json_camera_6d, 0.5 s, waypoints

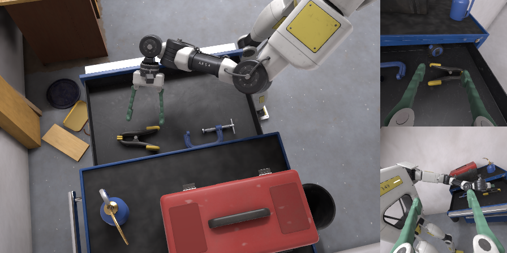R -78 -656 1126, 50 84 -21, -85 52 10, 124. L -156 -27 1243, -12 95 28, -99 -12 1, 99. Camera 1256, 3 -37 -93
{"right": {"position": [-0.078, -0.656, 1.126], "rotation": [-0.189, -0.128, -0.974, -0.847, 0.523, 0.095], "gripper": 0.124}, "left": {"position": [-0.156, -0.027, 1.243], "rotation": [-0.039, 0.277, -0.960, -0.992, -0.122, 0.005], "gripper": 0.099}}

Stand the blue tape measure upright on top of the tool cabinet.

{"right": {"position": [-0.078, -0.656, 1.126], "rotation": [-0.189, -0.128, -0.974, -0.846, 0.524, 0.095], "gripper": 0.124}, "left": {"position": [-0.149, 0.047, 1.224], "rotation": [0.194, 0.266, -0.944, -0.962, 0.242, -0.129], "gripper": 0.102}}
